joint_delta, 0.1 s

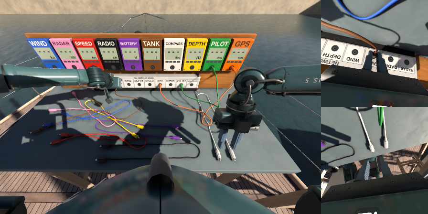R joints 118 55 -125 125 -63 81 64, 287 -219 81, -37 2 -93, -7 -100 0, 31. L joints 100 43 -120 93 -131 44 -105, 636 241 60, 71 0 -71, 1 100 0, 13. Torso joints 361. Base. Head 0 46. Camera 109 0 440, 70 0 -72, 0 -100 0

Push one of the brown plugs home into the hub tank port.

R499499500497501500498500 L496487502472509488488487 B500500500
